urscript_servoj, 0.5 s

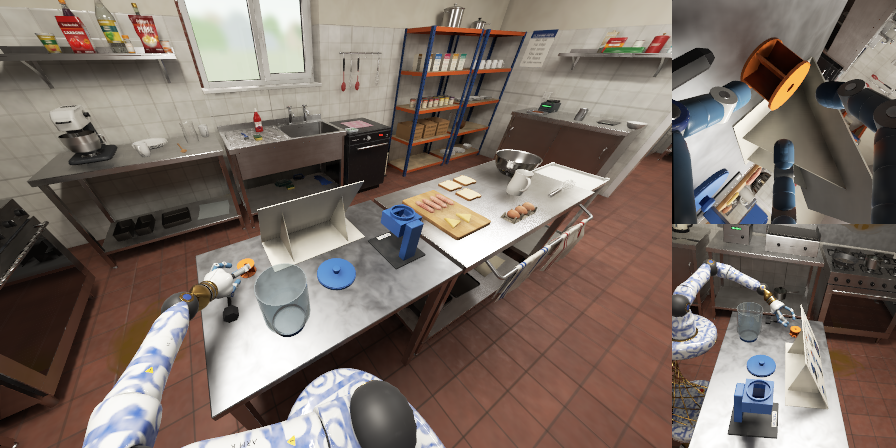R joints 98 -76 103 99 27 25 59, 633 152 64, 70 -51 -50, 41 -28 87, 55, tips 0 -36 147, 31 17 146, -31 18 147. Torso joints 532. Base. Camera 15 109 670, 69 -39 -61, -49 -87 0
servoj([1.7168, -1.3282, 1.8045, 1.7195, 0.4740, 0.4448, 1.0262])
rq_move(156)
set_thumb([0.000, -0.036, 0.147])
set_index([0.031, 0.017, 0.146])
set_middle([-0.031, 0.018, 0.147])
set_torso([0.532])
set_base([0.000, 0.000, 0.0000])

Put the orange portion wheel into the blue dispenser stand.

servoj([1.7958, -1.3518, 1.8365, 1.6729, 0.4871, 0.4101, 1.0183])
rq_move(178)
set_thumb([0.000, -0.029, 0.147])
set_index([0.025, 0.015, 0.146])
set_middle([-0.025, 0.015, 0.146])
set_base([0.000, 0.000, 0.0002])
